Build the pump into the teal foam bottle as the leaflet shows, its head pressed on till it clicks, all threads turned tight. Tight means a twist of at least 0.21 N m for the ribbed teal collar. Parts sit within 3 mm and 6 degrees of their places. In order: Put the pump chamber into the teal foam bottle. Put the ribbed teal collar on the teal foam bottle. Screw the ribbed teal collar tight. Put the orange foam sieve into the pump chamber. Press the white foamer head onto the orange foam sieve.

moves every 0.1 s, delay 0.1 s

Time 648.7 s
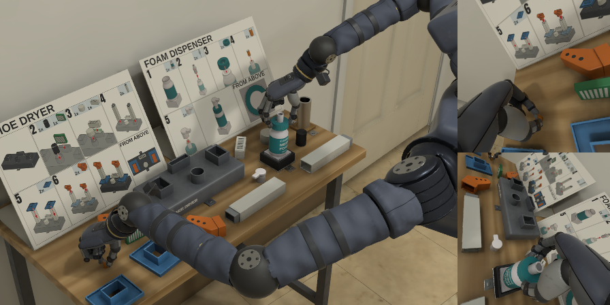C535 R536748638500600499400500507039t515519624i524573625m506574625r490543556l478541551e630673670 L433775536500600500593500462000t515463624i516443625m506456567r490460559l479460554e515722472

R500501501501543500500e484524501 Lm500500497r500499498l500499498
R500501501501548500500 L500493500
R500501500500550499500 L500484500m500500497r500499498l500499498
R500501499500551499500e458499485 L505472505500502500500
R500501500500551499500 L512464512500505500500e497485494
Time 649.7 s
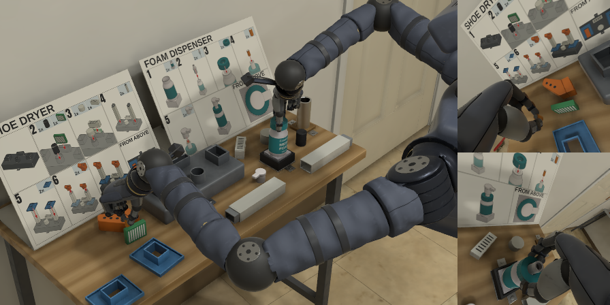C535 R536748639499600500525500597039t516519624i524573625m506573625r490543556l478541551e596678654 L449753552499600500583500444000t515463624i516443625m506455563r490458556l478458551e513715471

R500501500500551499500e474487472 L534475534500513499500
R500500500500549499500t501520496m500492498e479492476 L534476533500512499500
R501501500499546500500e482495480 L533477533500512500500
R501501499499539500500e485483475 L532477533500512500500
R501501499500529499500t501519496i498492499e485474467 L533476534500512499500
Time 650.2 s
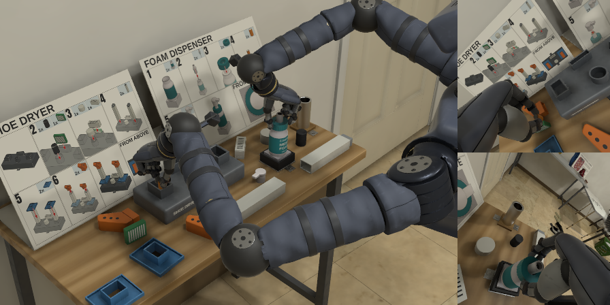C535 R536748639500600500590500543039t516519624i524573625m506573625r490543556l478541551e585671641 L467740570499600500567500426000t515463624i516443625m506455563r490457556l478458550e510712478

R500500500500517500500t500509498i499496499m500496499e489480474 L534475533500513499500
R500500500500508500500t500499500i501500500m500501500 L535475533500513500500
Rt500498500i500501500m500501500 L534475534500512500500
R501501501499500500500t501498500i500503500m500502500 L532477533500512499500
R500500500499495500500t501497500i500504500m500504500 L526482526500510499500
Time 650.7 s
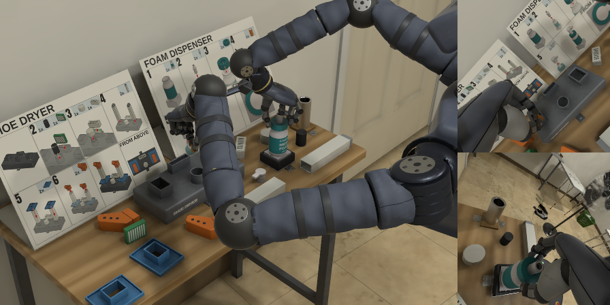C535 R536748639500600500596500527044t516516624i524575625m506575625r490543556l478541551e582666634 L485726588500600500548500412000t515463624i516443625m506455563r490457556l478458550e508707493

R500499499500487500500t500495500i500506500m500506500r500498502l500499501e503497503 L519487518500507500500
R500499499500474500500r500498504l501497503e508499511 L511492510501504500500
R501499500500461500500t499498500r500498507l501498505e515505523
R500500500500453500500e518502524
R500499500500450501500l500500502
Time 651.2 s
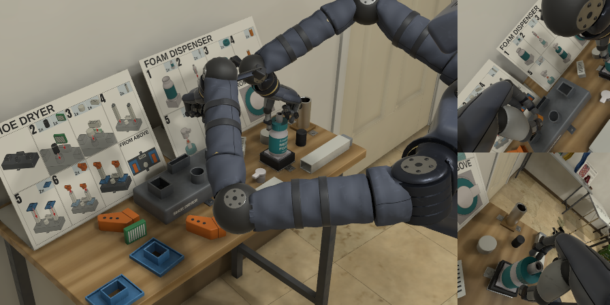C535 R536748639501600500567500574054t515512624i524581625m506581625r490541563l479539556e587666642 L491723593500600500542500409000t515463624i516443625m506455563r490457556l478458550e507706497

R500499500500450501500r500500502l500500502
R500500499501450500500r500500502e525495522
R500500500501450500500r500500502l500500502
R500500501500451500500l500500502
R500499501500451500500e538505530
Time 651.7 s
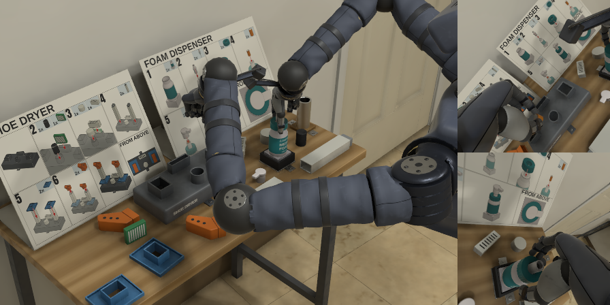C535 R536748639501600500469500595054t515512624i524581625m506581625r490541565l478539559e601662653 L491723593500600500542500409000t515463624i516443625m506455563r490457556l478458550e507706497

R501500500500450501500
R501501500499450501500e545514529
R500500501499451500500e545517526
R500500501500453500500 L500499500t503483494
R500500501500457501500
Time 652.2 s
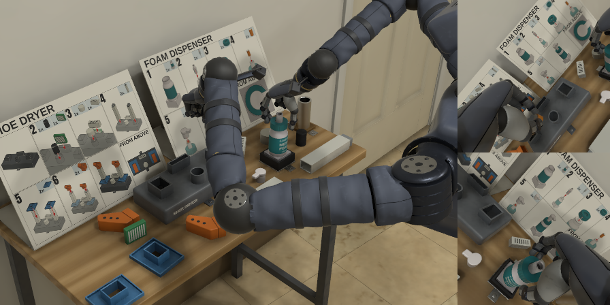C535 R536748638500600501406500533054t515512624i524581625m506581625r490541566l478539559e623669667 L491722593500600500542500409000t515463624i516443625m506455563r490457556l478458550e507706497

R500500501499461500500e521500506
R500500501499466500500
R499500501499470500500
R499500502500472500500e507516506
R499500502500471501500e508529509
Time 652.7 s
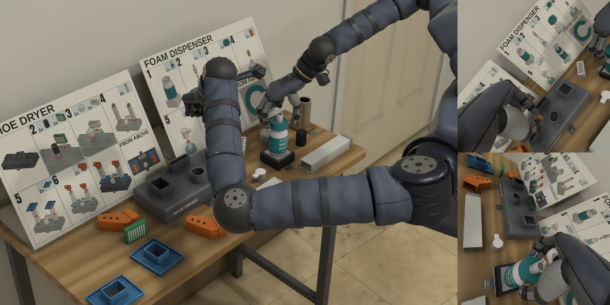C535 R536748638500600500402500479054t515512624i524581625m506581625r490541566l478539559e630672670 L491722593500600500542500409000t515463624i516443625m506455563r490457556l478458550e507706497

R501500501500469500500
R501500501500467500500
R500500500500464500500
R499501499500459500500
R499500499500454500500e470517493
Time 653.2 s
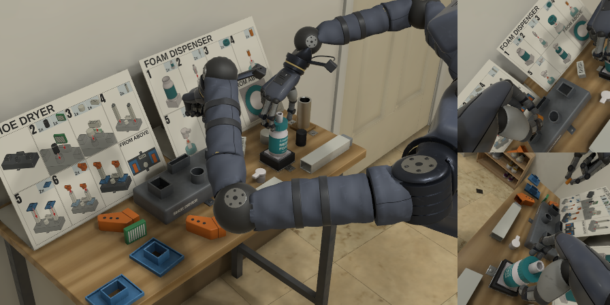C535 R536748639500600500435501424054t515512624i524581625m506581625r490541566l478539559e626687671 L491722593500600500542500409000t515463624i516443625m506455563r490457556l478458550e507706497

R500500500500452500500
R500500500500450500500e458508484
R500501500500449500500
R499500500501450500500
R500500500501450500500e455499473
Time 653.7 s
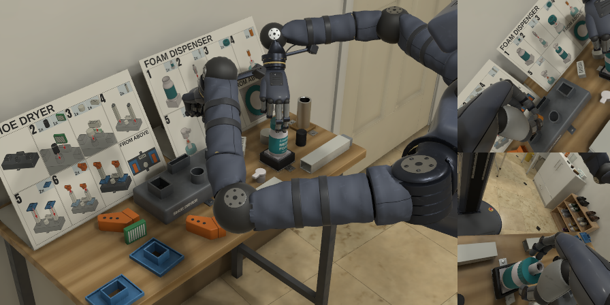C535 R536748639499600499522499402054t515512624i524581625m506581625r490541566l478539559e604692662 L491723593500600500542500409000t515463624i516443625m506455563r490457556l478458550e507706497

R500500500501454499500 Le499496499
R500499500502465499500
R500499500502478500500t500507500i500493500m500493500
R501501501501489500500t500512500i500488500m500488500
R500501502501496500500t500512500m500489500
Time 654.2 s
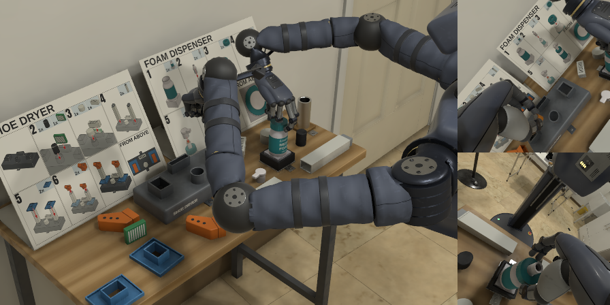C535 R536748638500600499571500429043t515517625i524574625m506575625r490541566l478539559e592691653 L491723593500600500542500409000t515463624i516443625m506455563r490457556l478458550e507705497

R500500501t500502500i499501500m500501500
Rt501510498i499500499m500500498r500500498l501501498
Rt501517496i499495498m500496497r500500497
Ri499492499m500493498l501500497
Rt501517497i499489499m500489498r500500497l500500498
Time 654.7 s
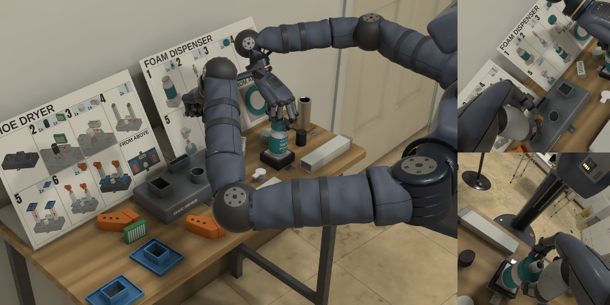C535 R536748639500600500571500430040t515520624i524575625m506575625r490541563l479539557e592691653 L491723593500600500542500409000t515463624i516443625m506455563r490457556l478458550e507705497

R500500500500503500500r500500497l500500498
R500501500500510500500i499489498l500500498
R500501500500521500500t502518496r500500497l501501498
R500501501500536500500e527502520
R501501501500547500500t503519496i499492499m500492498r500501497l500501498 Le500500501
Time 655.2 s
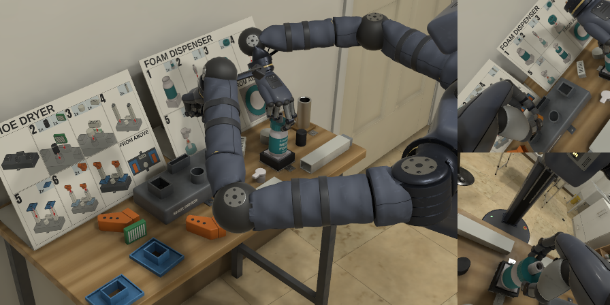C535 R536748639500600500545500411040t514519624i524573625m506573625r490541559l479540554e598691658 L491722593500600500542500409000t515463624i516443625m506455563r490457556l478458550e507704497

R501501500500551501500e544497527
R501501500500552501500
R501501500500552500500i499491498r499501499l500501498e547492521
R501501501500551500500
R501501501500550501500e537485511
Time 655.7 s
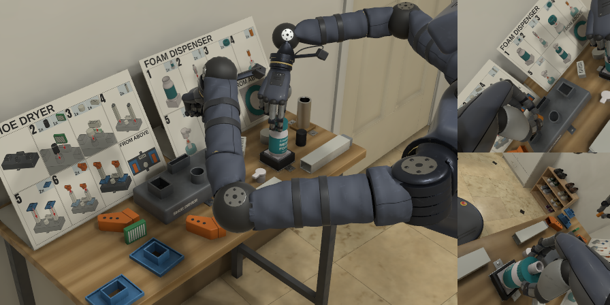C535 R536748639501600501453501412040t515519624i524573625m506573625r490542557l478542551e621688670 L491722593500600500542500409000t515463624i516443625m506455563r490457556l478458550e507705497

R501501500500547501500r500501499
R501501500500539501500e520475502
R501501500500533500500
R501501500500531500500
R501501499500530500500e502484497
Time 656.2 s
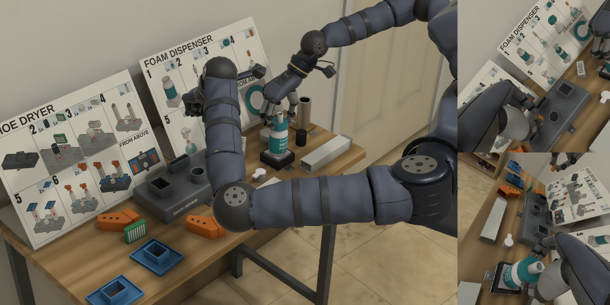C535 R536748639500600500406500465040t515519624i524573625m506573625r490543556l478542551e631676671 L491723593500600500542500409000t515463624i516443625m506455563r490457556l478458550e507705497

R501501499501529500500e501499500
R501502500501529499500e498513502
R501502500501532499500e495522503
R501502500501541500500e486520500
R500502501500549500500
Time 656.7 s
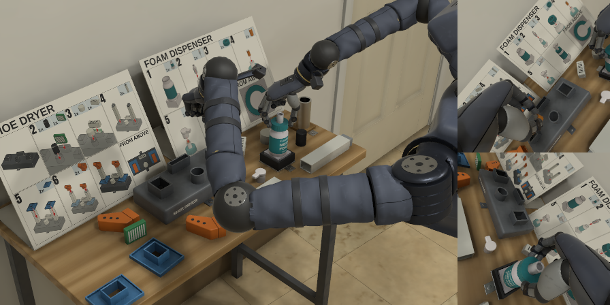C535 R536748639499600499406500535040t515519624i524573625m506574625r490543556l478542551e629682671 L491722593500600500542500409000t515463624i516443625m506455563r490457556l478458550e507705497

R500501500500552499500
R500501500501552499500e455499484
R500502500501552499500e454497481
R500501499501552499500e455496478
R501501499501552499500
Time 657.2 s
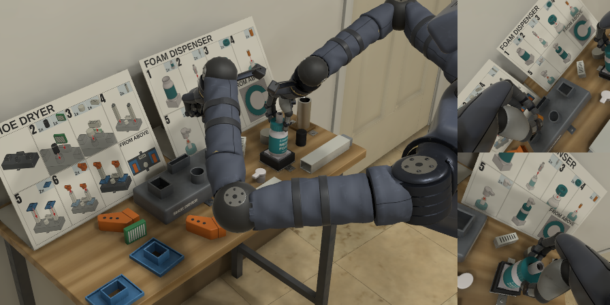C535 R536749639499600499467500594040t515519624i524573625m506574625r490543556l478542551e608682663 L491722593500600500542500409000t515463624i516443625m506455563r490457556l478458550e507705497

R501501499500549498500e462496475
R500501499500542498500e469485475
R500501499500535499500e476485478
R501501500500527499500e483489483
R501501500500521499500e488492487
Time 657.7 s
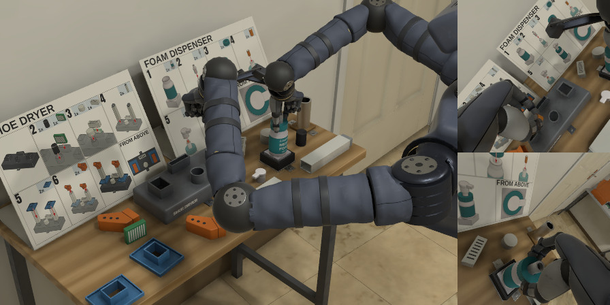C535 R536749639500600500538500592040t515519624i524573625m506573625r490543556l478542551e593677652 L491722593500600500542500409000t515463624i516443625m506455563r490457556l478458550e507705497

R500501500500518500500e491495490
R500501500500515500500
R501501500499512499500e494496493
R501500500499510500500e494492492
R500500500500509500500
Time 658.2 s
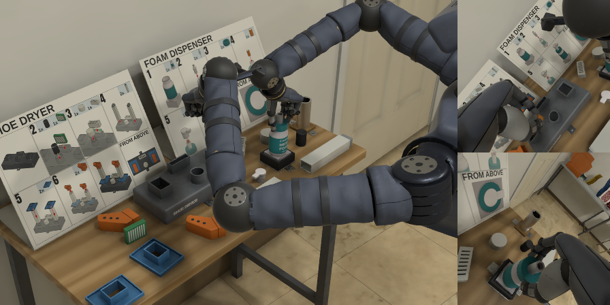C535 R536749639500600500562500579040t515519624i524573625m506573625r490543556l478542551e589674647 L491722593500600500542500409000t515463624i516443625m506455563r490457556l478458550e507705497

R500500500500507500500
R500501500500504500500
hold
hold
R500500500500507500500
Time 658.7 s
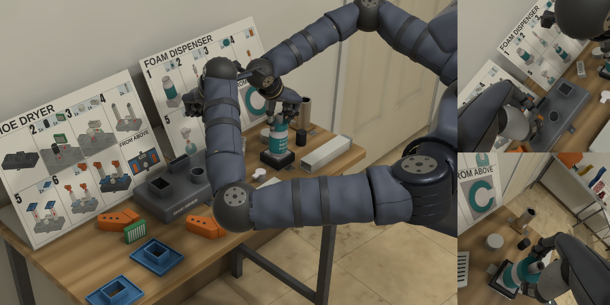C535 R536749639500600500567500574040t515519624i524573625m506573625r490543556l478542551e588674646 L491722593500600500542500409000t515463624i516443625m506455563r490457556l478458550e507705497

R500501500500513500500e495499494 Lt504482494i503516494
R500501500499516500500e494496492
R500500500500516500500
R500500500500516500500
R501501500500516500500e496500495
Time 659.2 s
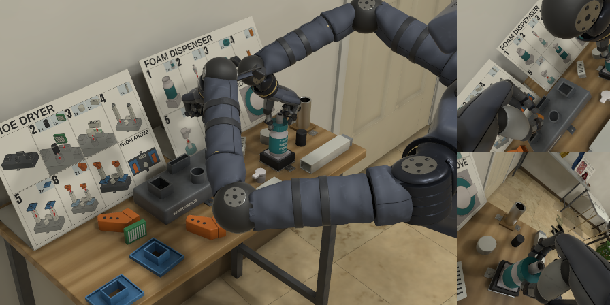C535 R536749638500600500585500553040t515519624i524573625m506574625r490543556l478542551e586675644 L491723593500600500542500409000t516463624i517442625m506455563r490457556l478458550e507705497

R501501500499516500500e492483484 Lt502484494i502518493
R500501500500515500500e491476477
R500500500500510501500e494484484
hold
hold
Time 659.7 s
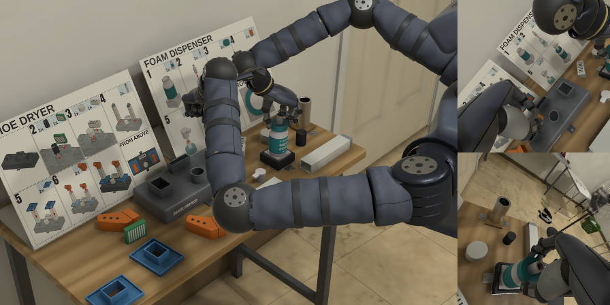C535 R536749638500600500594500534040t515519624i524573625m506573625r490543556l478542551e583667636 L491723593500600500542500409000t516463624i516442625m506455563r490457556l478458550e507705497

R500501501500500500500
hold
hold
Rt502514497i499493499m499494498
R501500500500501500500t501505500i500498500m500498500
Rt500499500i500501500m500501500
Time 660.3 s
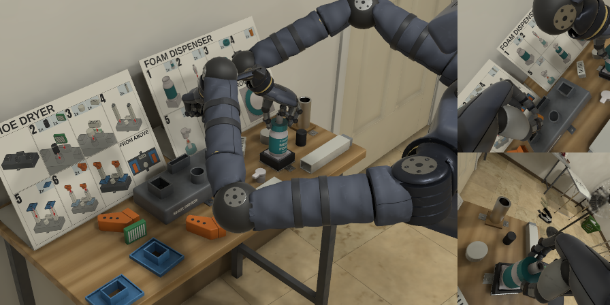C535 R536749639500600500594500534040t515518624i524573625m506573625r490543556l478542551e583668636 L491722593500600500542500409000t516463624i516442625m506455563r490457556l478458550e507705497

R500500500500499500500t500498500i500502500m500502500
R500500500500492500500t500498500i500504500m500504500e502501504
R500500500500482500500t500497500i500504500m500505500e505501508
R501499501500467500500t500496500i500505500m500506500r500500503l500498504e510498513
R501499500500454500500m500504500r500499504l500499503e516497518
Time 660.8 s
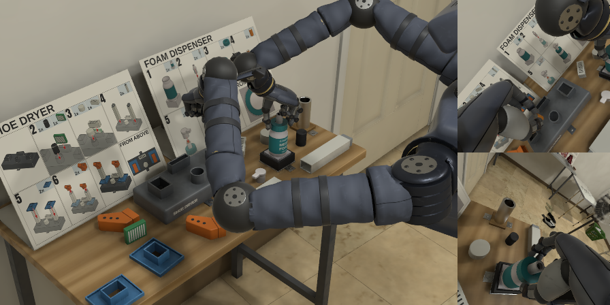C535 R536749639500600500586500551049t515514625i524578625m506578625r490543556l478542551e585667640 L491723593500600500542500409000t516463624i516442625m506455563r490457556l478458550e507705497

R500499500500448501500i499503500r500498507l501498506
R499500500500447501500r500499504l500500503
R500499500500447500500r500501503l500500503e525492521
R500500500500447500500r500500502l500500502
R500500500500447500500r500500502
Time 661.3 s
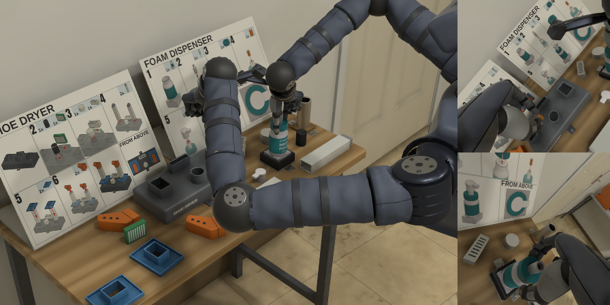C535 R536749639500600500505500600055t515512625i524581625m506581625r490542563l478540557e598663651 L491722593500600500542500409000t516463624i516442625m506455563r490457556l478458550e507705497

R501500500500449500500e538505529
R501499500500461501500r500499501l501500501e535512527 Lt501484494
R501500501500474501500t500504500i500496500m500496500r500499502l501499501
R500500501500487501500t500512500i500488500m500488500
R499500500500495500500t500512500i500488500m500488500
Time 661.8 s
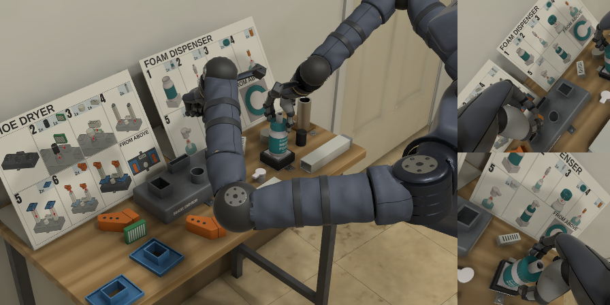C535 R536749639500600500437500578050t515514625i524579625m506579625r490540566l479539559e613666662 L491723593500600500542500409000t515463624i516442625m506455563r490457556l478458550e507705497

Rt500501500i500499500m500500499
Rt501507498i500500499m500500498r500500498l500501499
Rt501515497i499496499m500496498r500500497l500500497
Rt501518496i499493498m500493498r500500497
Rt501515497i499491498m500492498r500500497l501500497
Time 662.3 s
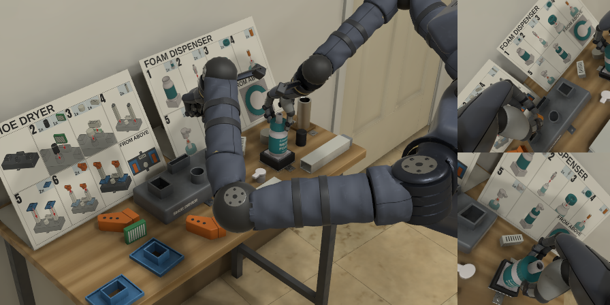C535 R536749639500600500435500576040t515520624i524576625m506575625r490540564l479539557e613666662 L491723593500600500542500409000t515463624i516442625m506455563r490457556l478458550e507705497

R500500500500502500500t501517497i499489498m500490498r500500497
R500500500500507500500r500500497l501501498
R500501500500513500500r500500497l500500498
R500501500500516500500
R500501500500516500500t504518496r500501497l500500498
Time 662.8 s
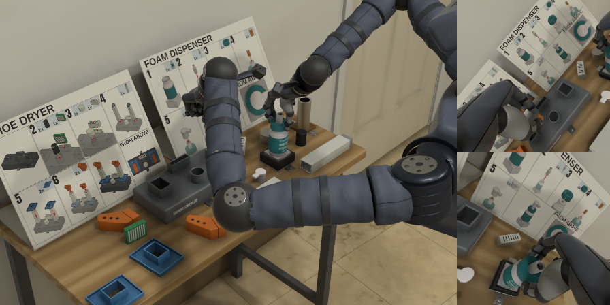C535 R536749639500600500449500586039t511520624i524573625m507574625r490540559l479539554e609667660 L491722593500600500542500409000t515463624i516442625m506455563r490457556l478458550e507705497

R501501500500516500500
R501500500500517500500t509518497i498492499l500501498
R501500500500517500500t512518497r499501498e486500491
R501501500500516499500
R502500500500511499500t517518497r500501499l500501499
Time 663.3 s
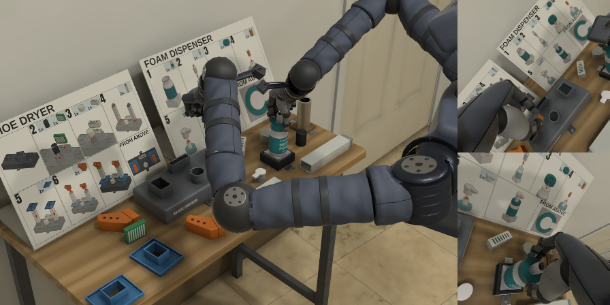C535 R536749638499600500472500596038t506521623i525572625m507575625r490542557l479540551e603667656 L491723593500600500542500409000t515463624i516442625m506455563r490457556l478458550e507705497

hold
R501501500500502500500t517518496m498489497r500501499l500501500
R501501500
Rt511514498i498494499m499492498r500501500 Lt501485494i503517493
Rt503505500i499498500m500497500r500500501 Lt501487495i503516494
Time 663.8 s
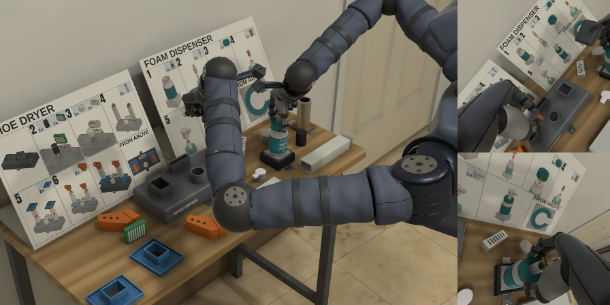C535 R536749638500600500478500598039t511520624i525573625m506574625r490543556l478542551e602668656 L491722593500600500542500409000t515463624i516442625m506455563r490457556l478458550e507705497

R501500501500502500500t499499500i500501500m501501500r500499500 Lt501488496i503515495
Rt499498500i500502500m501502500 Lt501488496i503513495
R500499500t500497500i500503500m501504500 Lt501489496i502513495
R500492500500499500500t500496500i500504500m500504500 Li501512495
R500482500500497500500t503492500i499508500m500507500r500498503l500500502
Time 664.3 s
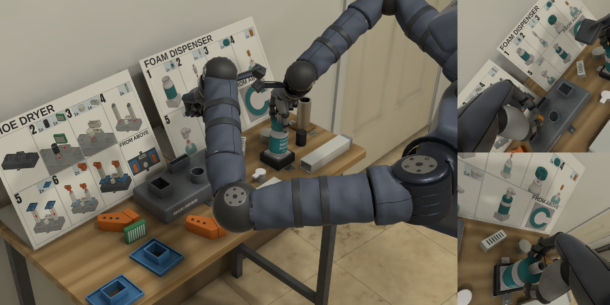C535 R536749639500600500479500598045t509517624i526576625m507578625r490542556l478542551e602667656 L491723593500600500542500409000t514464624i517443625m506455563r490457556l478458550e507705497

R500469499500494500500t504493500m499505500r500499506l501498505e513483501 Li501511496
R500458499500492500500t504496500i499504500r500499505l501497505e518477501 L502500501
R500451500500491500500t503499500i499501500r500500503l501498505e521476501 L507501506500501500500t502489497
R500448501500490500500r500500502l500500503e522478501 L513503513500502501500i501511496
R499448505500490500500r500500502l500500503e522481501 L522506523500503501500
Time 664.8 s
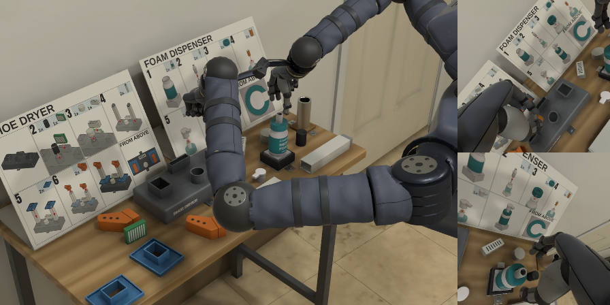C535 R536725639500600500464500593058t514510624i524583625m506583625r490540562l479539558e612656657 L493723596500600500541500409000t514464624i516443625m506455563r490457556l478458550e507705499

R497450510500489500500r500500502e521485502 L530508531500504500500
R495459515500488500500r500500502e519492504 L536510535500505500500
R494468519500487500500r500500502e518497505 L537510537501505500500
R493476523500485500500r500500502 L537510538501505501500
R491480526500483500500 L538510538501505501500
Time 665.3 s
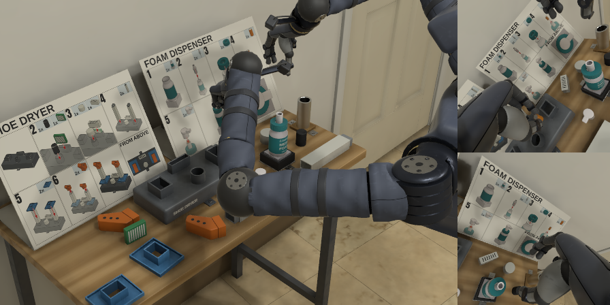C535 R533704647500600500443500582058t514510624i524583625m506583625r490540565l479539559e622652659 L512728615499600501533501405000t514464624i516443625m506455563r490457556l478458550e510707516

R490485531500483500500 L538509538501505500500
R489489534500483500500 L537510537501505500500
R489493533500482500500 L536510536501505501500
R489498531500482501500 L533509533501505501500
R491504528500482501500e503512507 L526506525501504500500
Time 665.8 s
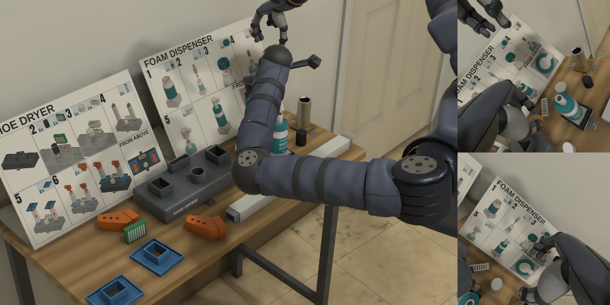C535 R527699664500600499419501559058t514510624i524583625m506583625r490540566l479539559e627659664 L531733635498600502523502403000t514464624i516443625m506455563r490457556l478458550e518709535

R492509524501483500500 L517504516
R493519521501485500500 L508502507500501500500
R493529517500486501500
R495538512500488501500 Lt503489497i501510497
R498542506500489501500 L500499500501500500500
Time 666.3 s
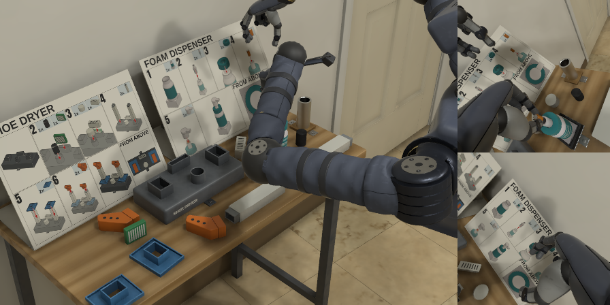C535 R523712675500600500406500534058t514510624i524583625m506583625r490540566l479539559e627669668 L536735639499600502521502402000t515464624i516443625m506455563r490457556l478458550e521709539

R500535502500492500500e502515505 L500499500
R500523500500495500500
R500510499
hold
hold
